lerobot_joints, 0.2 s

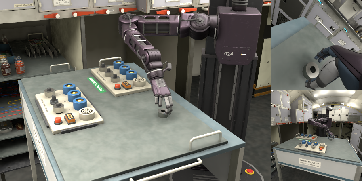R joints 43 92 -60 127 75 -39 8, 385 -284 844, 0 0 -100, 85 52 0, 57, tips 12 4 105, 20 74 105, 6 75 105, -8 34 55, -18 33 50. Torso joints 586. Base. Camera 1551 -211 1438, -90 -14 -41, -16 99 0
{"j1.pos": 42.7, "j2.pos": 91.6, "j3.pos": -60.4, "j4.pos": 126.9, "j5.pos": 74.7, "j6.pos": -38.6, "j7.pos": 8.4, "grip.pos": 71, "thumb_x.pos": 12.5, "thumb_y.pos": 4.4, "thumb_z.pos": 104.6, "index_x.pos": 19.9, "index_y.pos": 74.1, "index_z.pos": 105.2, "middle_x.pos": 5.5, "middle_y.pos": 74.5, "middle_z.pos": 105.4, "ring_x.pos": -8.0, "ring_y.pos": 33.7, "ring_z.pos": 55.5, "little_x.pos": -18.1, "little_y.pos": 32.9, "little_z.pos": 50.3, "t1.pos": 585.6, "forward.pos": 0.0, "left.pos": 0.0, "turn_left.pos": 0.0}

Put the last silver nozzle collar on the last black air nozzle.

{"j1.pos": 42.5, "j2.pos": 91.3, "j3.pos": -60.5, "j4.pos": 126.7, "j5.pos": 74.3, "j6.pos": -38.4, "j7.pos": 8.5, "grip.pos": 69, "thumb_x.pos": 12.5, "thumb_y.pos": 6.3, "thumb_z.pos": 104.6, "index_x.pos": 19.9, "index_y.pos": 71.8, "index_z.pos": 105.2, "middle_x.pos": 5.5, "middle_y.pos": 72.0, "middle_z.pos": 105.5, "ring_x.pos": -8.0, "ring_y.pos": 33.7, "ring_z.pos": 56.0, "little_x.pos": -17.3, "little_y.pos": 33.1, "little_z.pos": 50.1, "t1.pos": 585.5, "forward.pos": 0.1, "left.pos": 0.1, "turn_left.pos": 0.0}
